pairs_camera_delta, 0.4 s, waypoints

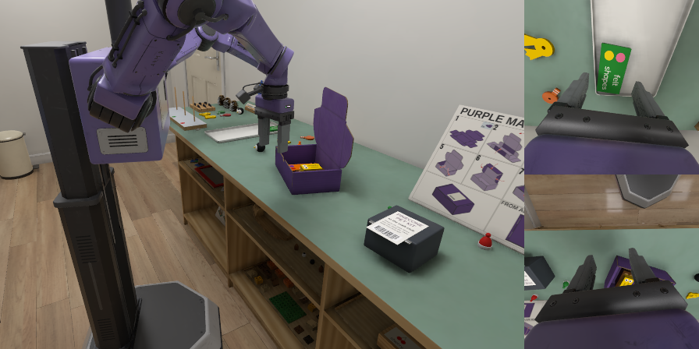R 29 -80 878, -1 91 41, -65 -32 69, 60. L 49 -271 1549, -1 91 41, -39 -38 84, 78. Base. Camera 1274, 1 -91 -42

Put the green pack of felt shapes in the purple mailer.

R: position x=+0 y=+0 z=+0 | L: position x=+0 y=+46 z=+20 rotation rx=+0.3 ry=+0.0 rz=-0.2 | base forward=+0 left=+0 turn_left=+0.0
